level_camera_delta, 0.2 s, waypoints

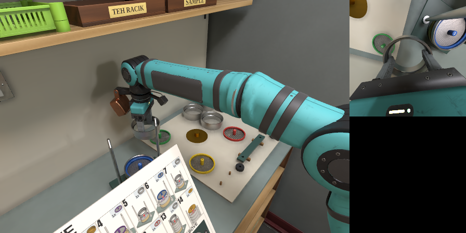R -124 455 613, 1 100 0, -21 1 -98, 73. Base. Camera 1407, -2 56 83, 100 3 0

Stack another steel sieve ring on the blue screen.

R475493435499514502511 B500500500
